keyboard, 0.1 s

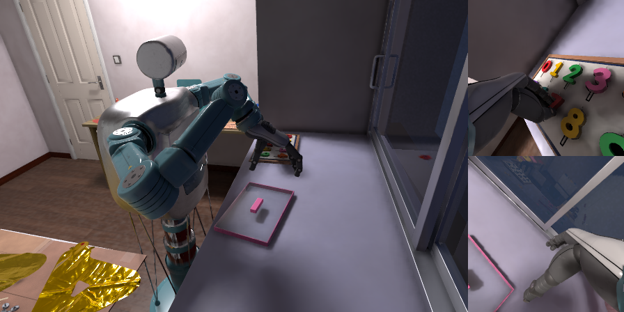R 81 376 641, 0 100 0, 97 0 -25, 96, tips 15 -12 123, 21 106 124, 4 106 125. L 123 593 1266, 0 100 0, -59 0 -81, 6, tips 16 -35 125, 22 -57 126, 5 -56 126. Base. Camera 622, -3 46 89, 100 7 0

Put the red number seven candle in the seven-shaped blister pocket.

L> r1 z5 thumb 0 1 0 index 0 -2 0 middle 0 -1 0
